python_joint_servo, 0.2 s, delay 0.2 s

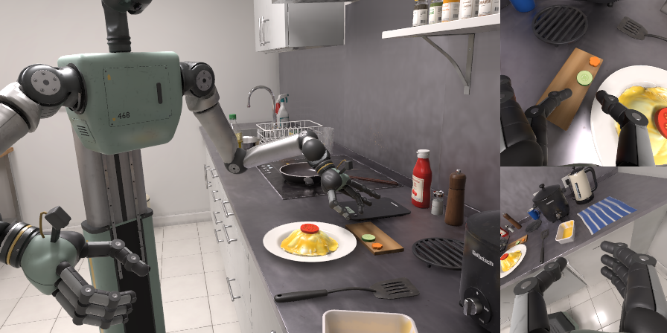R joints 25 55 -8 87 -59 9 153, 662 -344 226, 63 64 -44, 59 -76 -25, 53, tips 0 -36 145, 23 34 147, 0 35 147, -23 35 146. L joints -4 25 30 105 -67 -41 135, 552 435 76, 70 -10 -70, -17 -99 -2, 37, tips 0 29 145, 23 -102 129, 0 -26 147, -23 -103 129. Torso joints 873. Base. Camera 1161 -569 531, -70 67 -25, 70 71 -5
right.servo_j([0.431, 0.955, -0.139, 1.518, -1.031, 0.164, 2.662])
right.gripper.move(0.053)
right.move_thumb(0.000, -0.036, 0.145)
right.move_index(0.023, 0.034, 0.147)
right.move_middle(0.000, 0.035, 0.147)
right.move_ring(-0.023, 0.035, 0.146)
left.servo_j([-0.065, 0.441, 0.525, 1.840, -1.166, -0.710, 2.354])
left.gripper.move(0.037)
left.move_thumb(0.000, 0.029, 0.145)
left.move_index(0.023, -0.102, 0.129)
left.move_middle(0.000, -0.026, 0.147)
left.move_ring(-0.023, -0.103, 0.129)
torso.move(0.873)
base.move(0.000, 0.000, 0.000)

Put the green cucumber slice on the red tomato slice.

right.servo_j([0.430, 0.955, -0.138, 1.519, -1.031, 0.164, 2.663])
left.servo_j([0.009, 0.468, 0.454, 1.733, -1.165, -0.725, 2.318])
left.gripper.move(0.015)
left.move_thumb(0.000, 0.018, 0.145)
left.move_index(0.023, -0.103, 0.129)
left.move_middle(0.000, -0.014, 0.146)
left.move_ring(-0.023, -0.103, 0.128)
